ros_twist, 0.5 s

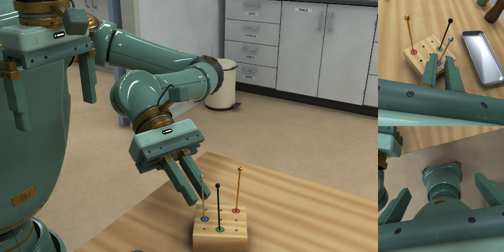R 407 -66 209, 0 0 -100, 0 -100 0, 110. L 580 30 69, 79 -29 -54, -35 -94 0, 14. Camera 876 -425 430, -51 75 -41, 83 55 -2

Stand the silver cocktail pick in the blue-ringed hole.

right_twist: {linear: {x: 0.000, y: 0.000, z: 0.000}, angular: {x: 0.00, y: 0.00, z: 0.00}}
right_gripper: {position: 0.110}
left_twist: {linear: {x: -0.088, y: 0.034, z: 0.120}, angular: {x: 0.00, y: 0.00, z: 0.00}}
left_gripper: {position: 0.052}
